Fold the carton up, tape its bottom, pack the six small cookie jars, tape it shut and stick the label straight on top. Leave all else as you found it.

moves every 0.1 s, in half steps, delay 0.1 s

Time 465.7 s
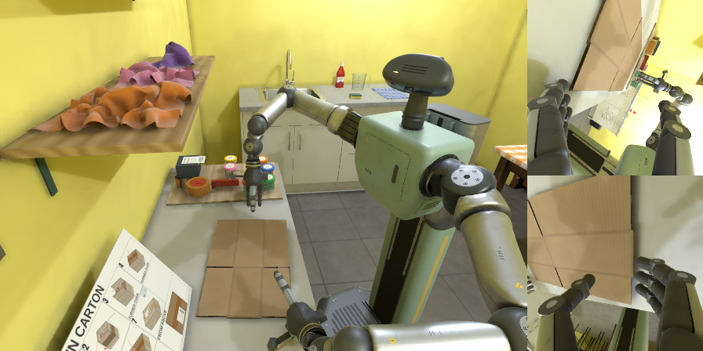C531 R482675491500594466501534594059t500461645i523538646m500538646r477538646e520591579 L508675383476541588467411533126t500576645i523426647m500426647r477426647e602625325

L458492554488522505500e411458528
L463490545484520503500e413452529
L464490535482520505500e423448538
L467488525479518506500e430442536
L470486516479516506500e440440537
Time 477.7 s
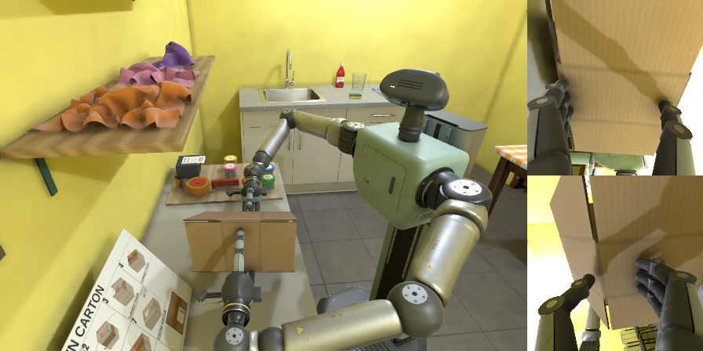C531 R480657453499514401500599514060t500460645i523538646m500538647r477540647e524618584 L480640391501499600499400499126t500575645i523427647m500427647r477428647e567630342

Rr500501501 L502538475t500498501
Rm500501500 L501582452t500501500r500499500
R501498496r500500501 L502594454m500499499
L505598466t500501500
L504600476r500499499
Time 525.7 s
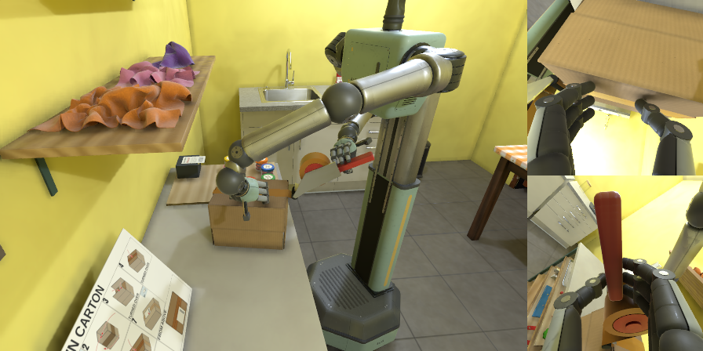C531 R561622471473505404459409507016t500482645i523516647m500515646r477515646e618614606 L484644460521568570403520510059t500539645i523463646m500462647r477462647e542556432

R524554497504500533500 Lt500515500
R515540499504500527500 Li500500501
hold
R498502499
Li500499500
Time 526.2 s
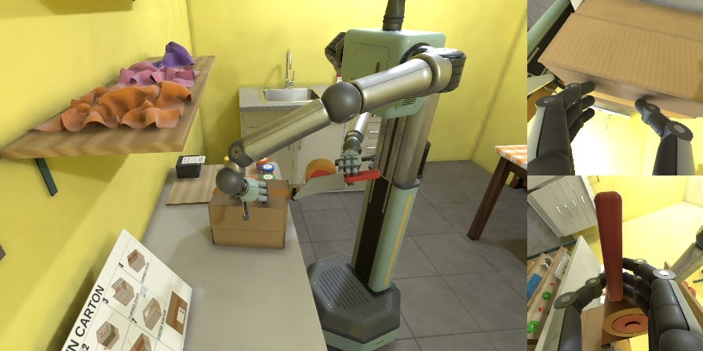C531 R566632471472502404477403505016t500482645i523516647m500515646r477515646e617614607 L484644460522568570403520510059t500539644i523463647m500462647r477462647e541556433

hold
Rr500482492 Lt500514500
hold
R496498501
hold
Lt500514501
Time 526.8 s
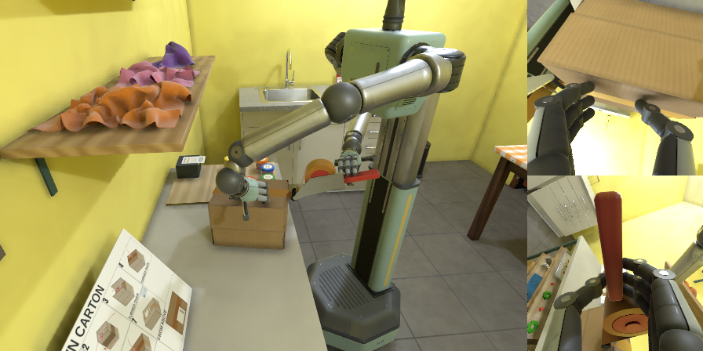C531 R566632471473502404477403505016t500482645i523516647m500515646r477515646e617614607 L484644460522568570403520510059t500539644i523462646m500462647r477462647e542556433

Li500499501
hold
R496498501
R491498501
R485498501 Lt500513501
R482498503
R484498503 Li500498501
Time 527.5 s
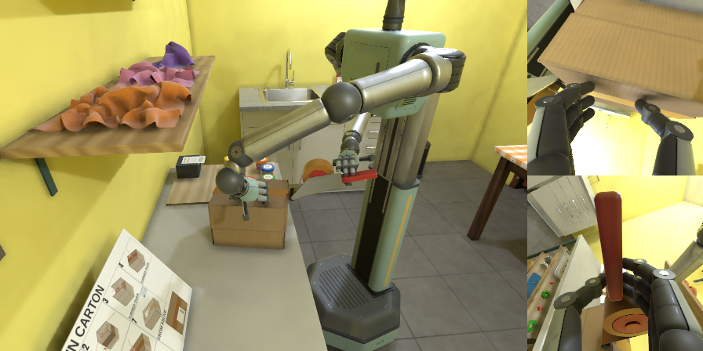C531 R564632471473502404477403505016t500482645i523516647m500515646r477515646e616615607 L484644460522568570403520510059t500539644i523463646m500462647r477462647e542556433

R491498501
hold
Ri500483493m500484494r500483493 L504518501
hold
R496498501
R491498501
R487498502
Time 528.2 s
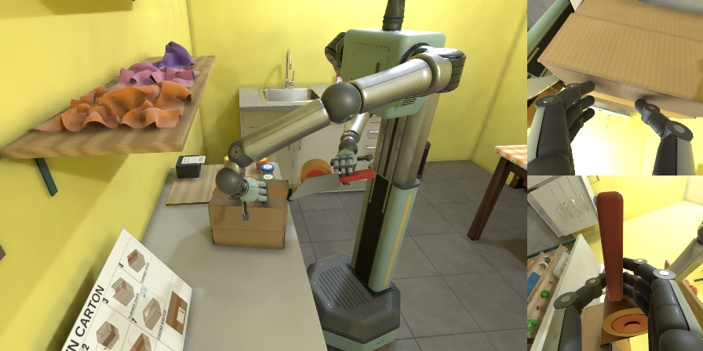C531 R562632471473502404477403505016t500482645i523516647m500515646r477515646e615616607 L484644460522569570403520510059t500539644i523462647m500462647r477462647e541556433

Lt500513502
R494498500499500504500i500481492r500484494 Li500497501
hold
Lt500513501
R497502501500500506500 Li500497500
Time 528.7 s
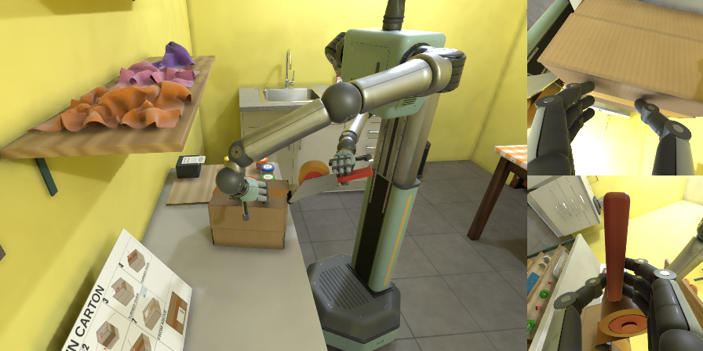C531 R561632471473501404476403505016t500482645i523517647m500515646r477513646e614616607 L484644460521569570403520510059t500538645i523462647m500462647r477462647e542556433

R502514501501498517500
R504524501500498525500
R497526503500498521500 Lt500513500
R488522505499500510500i500479491r500486494
R487512502
